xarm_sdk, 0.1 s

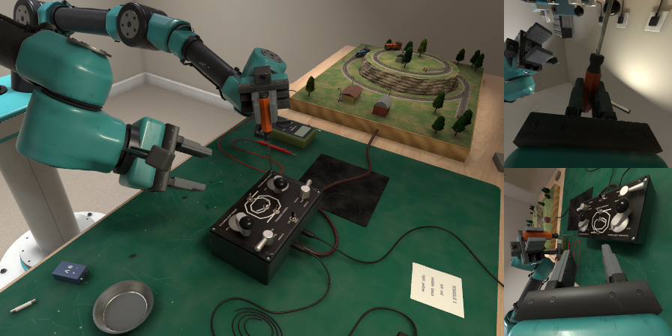R 927 -160 149, 56 66 -50, 25 -71 -66, 44. L 960 0 190, 48 -88 -2, 87 47 16, 17. Camera 1196 -489 465, -37 71 -60, 87 49 4
right.set_servo_cartesian([926.5, -160.1, 148.9, -127.1, -34.1, -17.1])
right.set_gripper_position(401)
left.set_servo_cartesian([959.8, -0.3, 190.2, 95.3, 80.7, 33.9])
left.set_gripper_position(155)

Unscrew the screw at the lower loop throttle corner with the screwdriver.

right.set_servo_cartesian([926.6, -160.1, 148.8, -126.9, -34.1, -17.2])
left.set_servo_cartesian([961.9, -0.7, 188.0, 95.1, 80.9, 36.2])
left.set_gripper_position(0)
